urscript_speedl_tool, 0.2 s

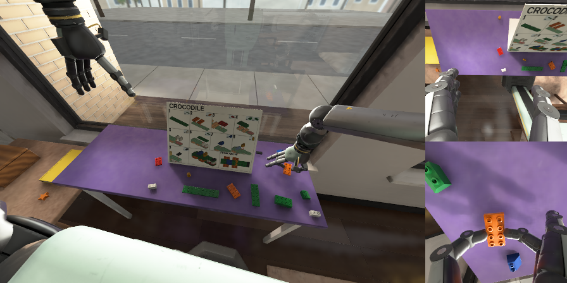R 354 583 362, 0 100 0, -91 0 41, 25, tips 0 -23 129, 23 90 139, 0 19 131, -23 90 139. L -311 201 397, 0 100 0, 98 0 -21, 126, tips 0 76 145, 23 -74 147, 0 -74 147, -23 -74 147. Base. Camera 610, 0 74 68, 100 0 0

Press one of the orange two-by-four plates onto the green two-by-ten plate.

speedl(in_tool([0.011, 0.001, -0.098, 0.00, 0.00, 0.00]), a=5) # right
rq_move(235) # right
set_thumb([0.000, -0.007, 0.005]) # right
set_index([0.000, -0.001, 0.000]) # right
set_middle([0.000, 0.008, 0.008]) # right
set_ring([0.000, -0.001, 0.000]) # right
speedl(in_tool([0.000, 0.000, 0.000, 0.00, 0.00, 0.00]), a=5) # left
rq_move(0) # left
set_thumb([0.000, 0.000, 0.000]) # left
set_index([0.000, 0.000, 0.000]) # left
set_middle([0.000, 0.000, 0.000]) # left
set_ring([0.000, 0.000, 0.000]) # left
set_base([0.000, 0.000, 0.00])
